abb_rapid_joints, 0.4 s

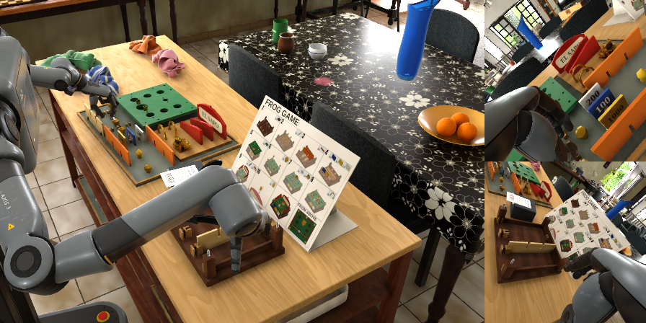R joints 14 61 6 94 91 -86 -47, 536 -427 242, -1 1 -100, 56 83 0, 96, tips 17 -13 122, 29 106 123, 6 107 125, -18 107 121. L joints -63 49 22 130 48 -30 10, 289 498 106, 7 1 -100, -99 -9 -7, 16, tips 17 -31 123, 25 -63 124, 6 -63 124, -13 -40 67. Torso joints 728. Base. Camera 326 -1125 983, 23 78 -58, 96 -29 -1
T_ROB_R: MoveAbsJ [14.1,61.2,5.8,93.9,90.6,-86.1,-46.8], vmax, fine, tool0;
T_ROB_R: g_MoveTo 96.0;
T_ROB_R: Set_thumb [16.9,-12.7,121.9];
T_ROB_R: Set_index [29.1,106.0,123.5];
T_ROB_R: Set_middle [5.6,107.0,124.6];
T_ROB_R: Set_ring [-18.0,106.9,121.1];
T_ROB_L: MoveAbsJ [-62.7,49.1,22.5,129.8,47.6,-30.3,9.6], vmax, fine, tool0;
T_ROB_L: g_MoveTo 15.8;
T_ROB_L: Set_thumb [17.2,-30.7,123.0];
T_ROB_L: Set_index [25.0,-63.2,124.4];
T_ROB_L: Set_middle [5.6,-62.9,124.0];
T_ROB_L: Set_ring [-13.1,-40.4,66.7];
Set_torso [727.7];
Set_base [0.0,0.0,0.0];

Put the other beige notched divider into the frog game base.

T_ROB_R: MoveAbsJ [14.1,61.2,5.7,93.9,90.6,-86.1,-46.8], vmax, fine, tool0;
T_ROB_R: Set_thumb [16.8,-12.7,121.9];
T_ROB_R: Set_index [29.1,105.9,123.5];
T_ROB_R: Set_ring [-18.0,106.8,121.1];
T_ROB_L: MoveAbsJ [-58.0,35.7,31.9,122.9,56.5,-39.0,-3.7], vmax, fine, tool0;
T_ROB_L: g_MoveTo 16.0;
T_ROB_L: Set_thumb [17.3,-30.3,123.1];
T_ROB_L: Set_index [25.0,-62.9,124.4];
T_ROB_L: Set_middle [5.6,-62.6,124.0];
T_ROB_L: Set_ring [-13.2,-40.5,66.5];
Set_base [-0.1,0.0,0.0];
